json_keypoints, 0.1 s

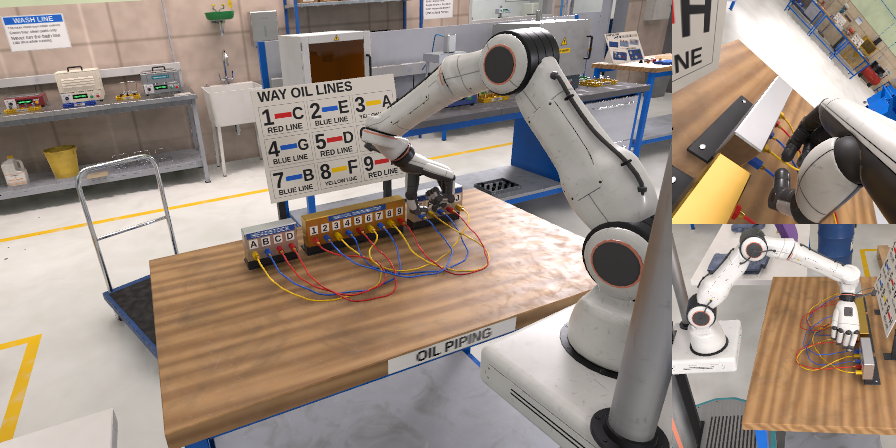R 657 -85 73, -9 -5 -100, -9 -99 5, 2, tips 25 50 155, 25 84 157, 9 62 105, -14 57 94, -31 55 84. Base. Camera -292 678 590, 82 -41 -41, -47 -88 -6
{"arm": {"points": [667.2, -79.5, 192.2, 657.6, -74.0, 72.2, 655.6, -95.9, 73.4], "thumb": [24.6, 49.8, 154.7], "index": [25.4, 84.4, 156.7], "middle": [9.1, 61.8, 105.3], "ring": [-13.9, 57.3, 94.0], "little": [-30.6, 55.4, 84.3]}, "base": [0.0, 0.0, 0.000]}

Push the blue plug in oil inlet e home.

{"arm": {"points": [668.9, -78.5, 188.4, 659.3, -73.3, 68.4, 657.3, -94.9, 69.6], "thumb": [24.7, 49.9, 154.7], "index": [25.3, 83.8, 156.5], "middle": [8.9, 61.4, 105.2], "ring": [-13.9, 57.3, 93.2], "little": [-30.4, 55.3, 84.4]}}
